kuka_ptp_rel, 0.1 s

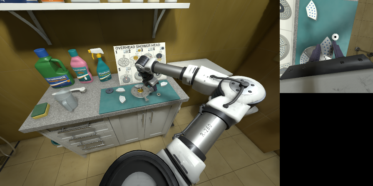R joints 60 110 -89 112 -95 91 108, 745 -101 74, 23 -35 -91, -83 -55 0, 39. Torso joints 576. Camera 252 -1 501, 72 -1 -70, -1 -100 0

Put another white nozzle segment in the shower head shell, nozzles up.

PTP_REL {A1 -0.63, A2 -0.16, A3 0.06, A4 1.59, A5 -0.89, A6 -0.93, A7 -1.61}
GRIP(33.8)
